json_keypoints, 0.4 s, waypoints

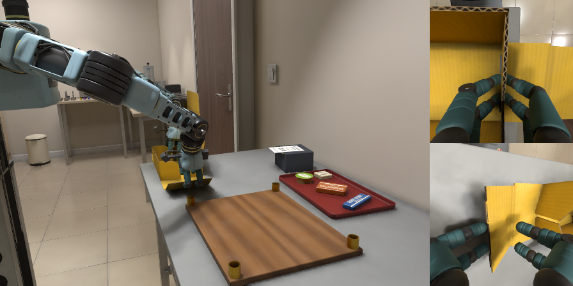R 483 -173 38, 2 44 -90, 6 90 44, 39, tips 19 -28 112, 19 28 112, -19 28 113, -19 -28 112. L 506 183 21, -19 2 -98, 5 100 1, 0, tips 19 8 130, 19 -5 130, -19 -5 130, -19 8 130. Base. Camera 236 -1130 401, 32 92 -24, 94 -34 -4
{"right": {"points": [480.2, -225.5, 145.6, 481.4, -199.9, 24.6, 484.7, -146.5, 50.5], "thumb": [18.6, -27.9, 112.1], "index": [18.6, 27.8, 112.0], "middle": [-18.6, 27.8, 112.6], "ring": [-18.6, -28.0, 112.2]}, "left": {"points": [528.4, 180.6, 139.0, 506.1, 192.5, 21.2, 505.0, 172.5, 21.1], "thumb": [18.7, 8.2, 129.6], "index": [18.6, -5.1, 129.9], "middle": [-18.6, -4.9, 130.3], "ring": [-18.6, 7.6, 130.4]}, "base": [0.0, 0.0, 0.000]}

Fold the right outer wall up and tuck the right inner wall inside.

{"right": {"points": [485.8, -169.6, 154.9, 487.6, -139.7, 34.9, 491.1, -86.8, 63.2], "thumb": [18.6, -28.7, 113.0], "index": [18.6, 29.0, 113.4], "middle": [-18.6, 27.9, 112.5], "ring": [-18.6, -27.9, 112.7]}, "left": {"points": [529.4, 181.7, 126.1, 504.8, 193.8, 8.9, 503.5, 173.8, 8.8], "thumb": [18.3, -6.3, 122.5], "index": [18.6, 16.6, 117.2], "middle": [-18.6, 19.8, 115.9], "ring": [-18.6, -18.3, 116.3]}, "base": [-0.3, 0.2, 0.000]}
